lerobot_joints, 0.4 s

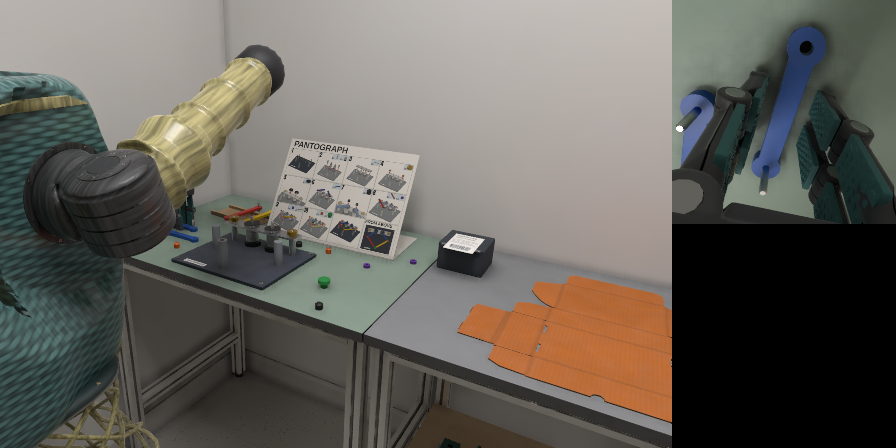R joints 110 -5 54 83 -61 -59 -11, 717 239 21, 0 -1 -100, 99 -10 0, 34. Torso joints 565. Base. Camera -446 -786 563, 86 37 -34, 41 -91 3
{"j1.pos": 110.0, "j2.pos": -4.7, "j3.pos": 54.3, "j4.pos": 82.8, "j5.pos": -61.4, "j6.pos": -58.8, "j7.pos": -11.4, "grip.pos": 31, "t1.pos": 564.5, "forward.pos": 0.0, "left.pos": 0.0, "turn_left.pos": 0.0}

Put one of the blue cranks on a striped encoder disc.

{"j1.pos": 110.0, "j2.pos": -4.7, "j3.pos": 54.3, "j4.pos": 82.7, "j5.pos": -61.4, "j6.pos": -58.8, "j7.pos": -11.4, "grip.pos": 0, "t1.pos": 564.5, "forward.pos": 0.0, "left.pos": 0.0, "turn_left.pos": 0.0}
